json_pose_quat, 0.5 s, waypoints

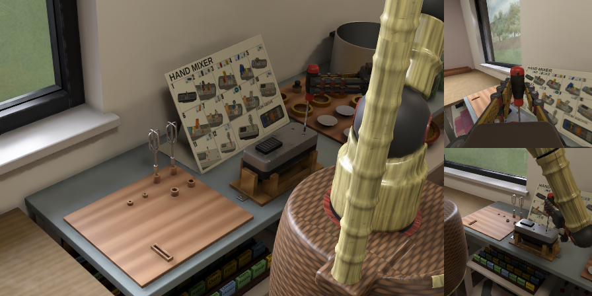R 426 -409 292, 74 67 -6, 67 -74 -1, 31. Base. Camera -334 888 1038, 53 -64 -55, -75 -66 5
{"arm": {"position": [0.426, -0.409, 0.292], "rotation": [0.251, -0.681, -0.261, -0.637], "gripper": 0.031}, "base": [0.000, 0.000, 0.000]}

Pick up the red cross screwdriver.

{"arm": {"position": [0.427, -0.409, 0.285], "rotation": [0.251, -0.682, -0.261, -0.636], "gripper": 0.019}}
